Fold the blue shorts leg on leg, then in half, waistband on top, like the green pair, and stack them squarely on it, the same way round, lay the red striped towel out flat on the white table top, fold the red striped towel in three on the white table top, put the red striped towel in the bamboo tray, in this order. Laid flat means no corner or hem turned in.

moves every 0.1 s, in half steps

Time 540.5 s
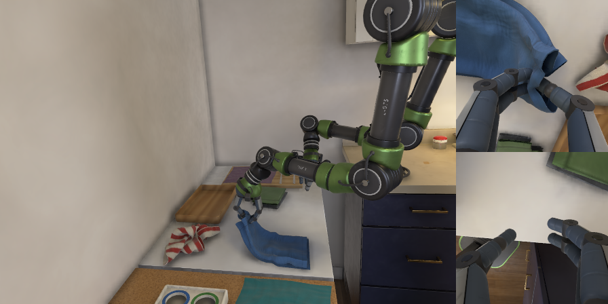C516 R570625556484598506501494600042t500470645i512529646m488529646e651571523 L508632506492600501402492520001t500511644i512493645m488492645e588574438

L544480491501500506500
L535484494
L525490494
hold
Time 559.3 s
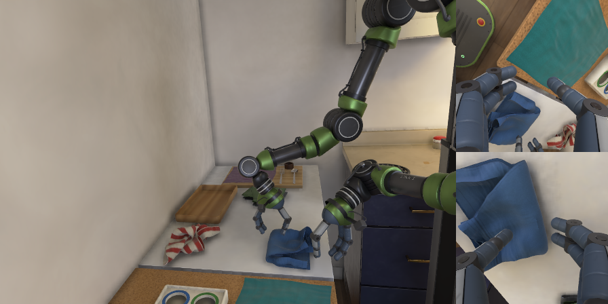C516 R527641497502600499408503540052t500465645i512534646m488534646e591556514 L557627440469594488412466466041t500530645i512471646m488472647e616556375

R507540497496468487500
R504536499496478487500
R504526501497486491500
hold
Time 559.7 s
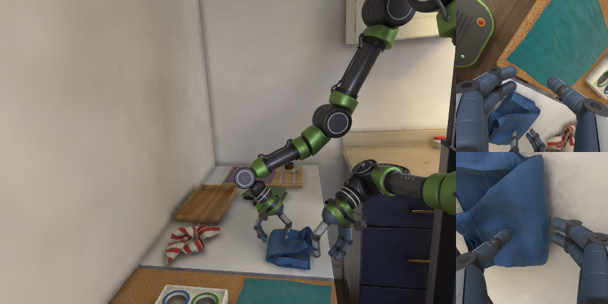C516 R528647497509600498404510526052t500465645i512534646m488534646e581551512 L557627440469594488412466466041t500530645i512471646m488472647e616556375

hold
R502500500
hold
hold
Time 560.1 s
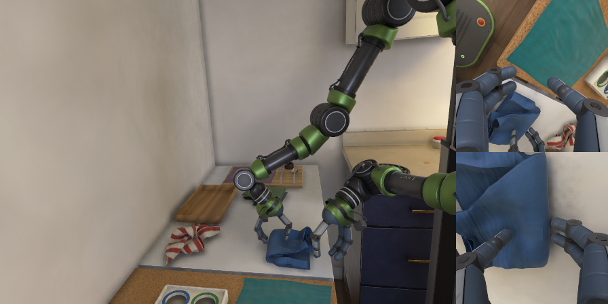C516 R528648497510599498404510525052t500465645i512534646m488534646e580551512 L557627440469594488412466466041t500530645i512471646m488472647e616556375

R500500500
R500504500
R502508500
R502512502
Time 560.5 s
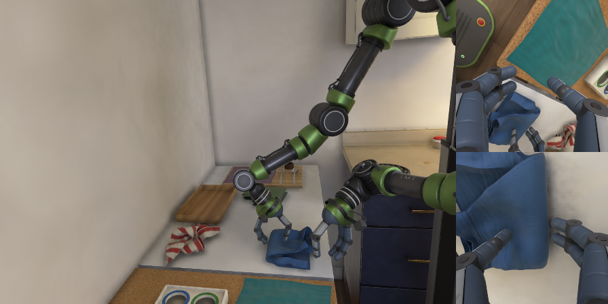C516 R528648497510599498404510525052t500465645i512534646m488534646e579550512 L557627440469594488412466466041t500530645i512471646m488472647e616556375

R502514502
R500514502
R500514500
R500514500
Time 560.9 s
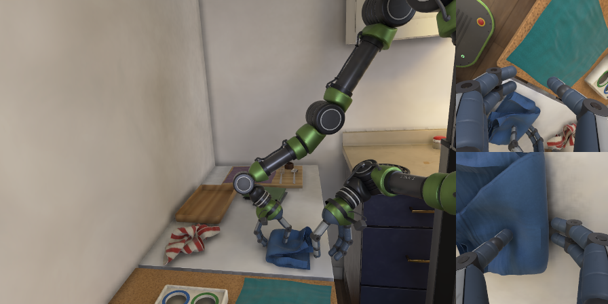C516 R528651497510599497404510525052t500465645i512534646m488534646e576548511 L557627440469594488412466466041t500530645i512471646m488472647e616556375

R502512500
R502510500
hold
hold
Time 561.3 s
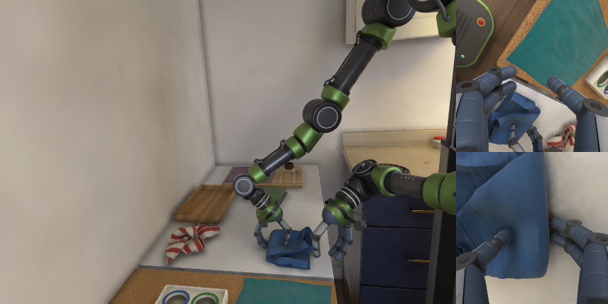C516 R528653497510599498404510525052t500465645i512534646m488534646e574547511 L557627440469594488412466466041t500530645i512471646m488472647e616556375

hold
R502500500
hold
hold
Rt500500501
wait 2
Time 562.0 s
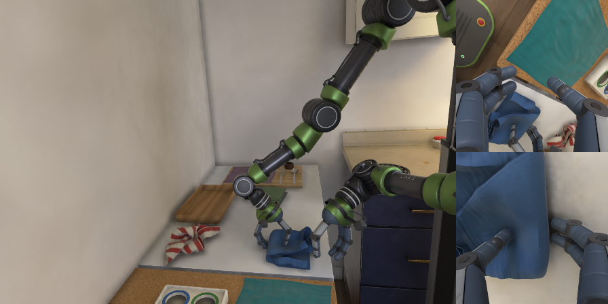C516 R528653497510599497404510525052t500465646i512534646m488534646e573546511 L557627440469594488412466466041t500530645i512471646m488472647e616556375

R502502500
R502504500
hold
hold
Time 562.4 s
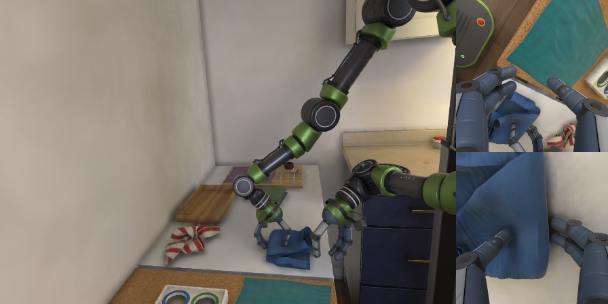C516 R528653497510599497404510525052t500465646i512533646m488534646e572545511 L557627440469594488412466466041t500530645i512471646m488472647e616556375

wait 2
R504504501t500505499i500496500m500496500
R506504499t500506499m500495500
R508504499i500495500
R510504500t500505500i500496500m500496500
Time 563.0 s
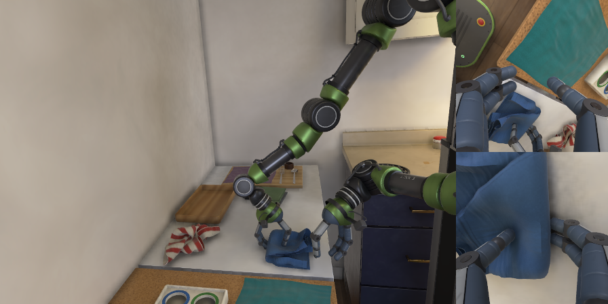C516 R528653497510599497404510525044t500468645i512530646m488530646e573546511 L557627440469594488412466466041t500530645i512471646m488472647e616556375

R512504500i500496500m500496500
R512504500t500504500i500496500m500496500
R510504500t500504500i500496500m500496500
R511504498t500504500i500496500m500496500
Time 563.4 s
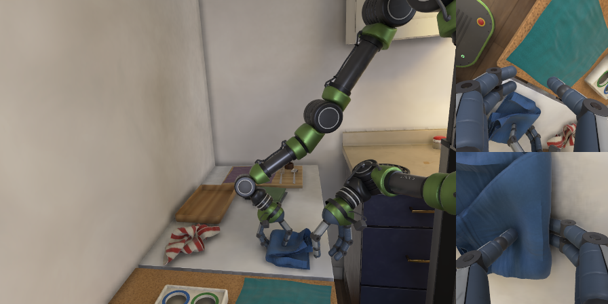C516 R529653497510599497404511525036t500472645i512526646m488526646e575547511 L557627440469594488412466466041t500530645i512471646m488472647e616556375

R511504498t500504500i500496500m500496500
R511504498t500504500i500496500m500496500
R510504500t500504500i500496500m500496500
R512504500i500496500m500496500
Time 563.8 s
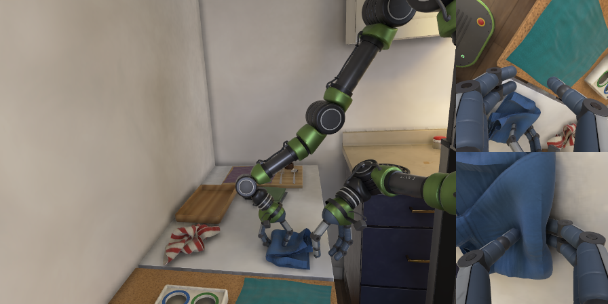C516 R530653496510599497404511525030t500475645i512523646m488523646e576548511 L557627440469594488412466466041t500530645i512471646m488472647e616556375

R512504500t500504501i500495500m500495500
R512506498i500495500m500495500
R512506498t500504501i500495500m500495500
Rt500502500i500494499m500494499
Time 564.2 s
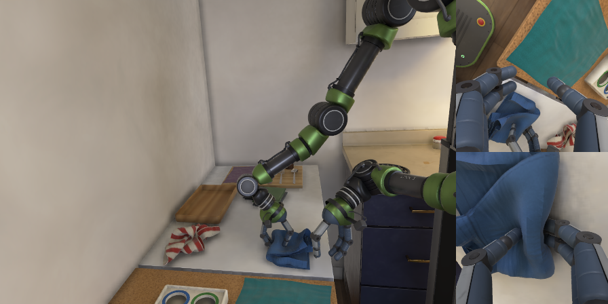C516 R531653496510599497404511525024t500479645i512520647m488520647e578549511 L557627440469594488412466466041t500530645i512471646m488472647e616556375

R512508498t500499500i500494499m500493499
R512508498i500493499
Rm500493499
Ri500494500
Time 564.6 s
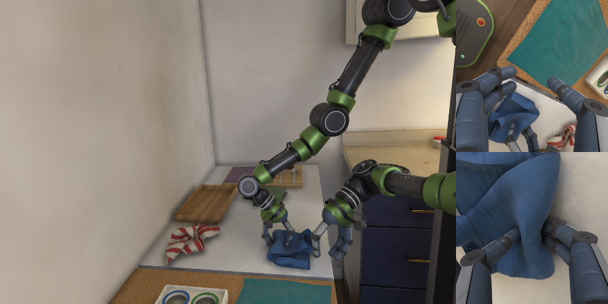C516 R532653496510599497404511525020t500479645i512516647m488517647e580550511 L557627440469594488412466466041t500530645i512471646m488472647e616556375

Rt500498501i500494500m500493500
Ri500493499m500493499
Ri500492499m500492499
Ri500492499m500491499
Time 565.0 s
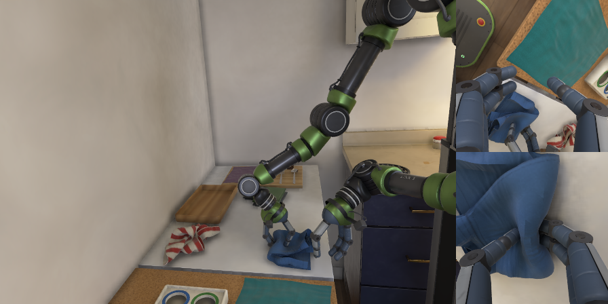C516 R532653496510599497404511525019t500477645i512512648m488513648e580550511 L557627440469594488412466466041t500530645i512471646m488472647e616556375

Ri500492499
Ri500491498m500491498
Rt500499500i500490498m500496498
Rt500504499i500492496m500491496
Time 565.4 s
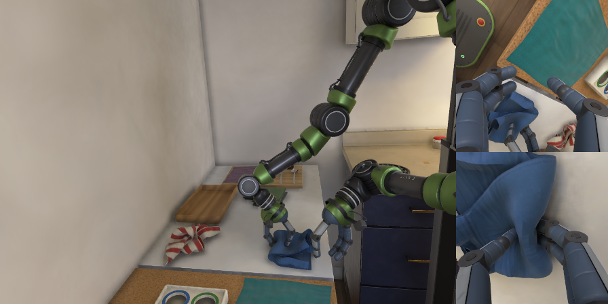C516 R532653496510599497404511525018t500475645i512509649m488511649e580550511 L557627440469594488412466466041t500530645i512471646m488472647e616556375

Rt500517494i500484492m500482492
Rt500528488i500476486m500475487
Rt500531486i500474485m500474485
Rt500529487m500475486
Ri500476486
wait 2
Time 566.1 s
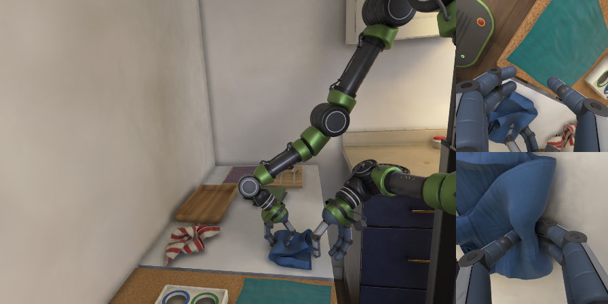C516 R532653496510599497404511525008t500480643i512505646m488506646e580551511 L557627440469594488412466466041t500530645i512471646m488472647e616556375

hold
Ri500477487
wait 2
R502498502500502502500
R500492502501502504500
R495482503503504509500
R491472503502504511500
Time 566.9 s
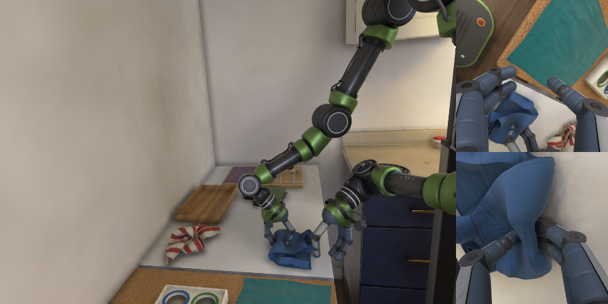C516 R532652496509600498404509526007t500480643i512504646m488505646e582552512 L557627440469594488412466466041t500530645i512471646m488472647e616556375

R489464504504506513500
R485462506504508513500
R485466508504512513500
R482472509502516511500
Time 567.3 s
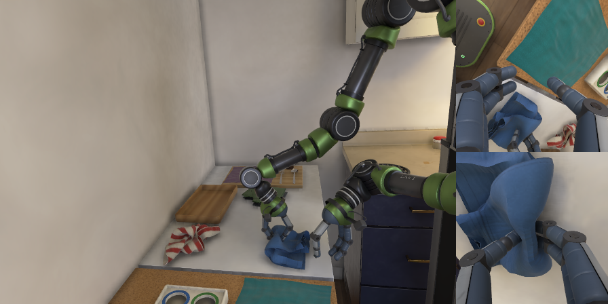C516 R529647497502600500405502530007t500481643i512504646m488505646e589555512 L557627440469594488412466466041t500530645i512471646m488472647e616556375

R478476513501520508500
R475480516501526506500
R472482520501530506500
R474484524501532506500
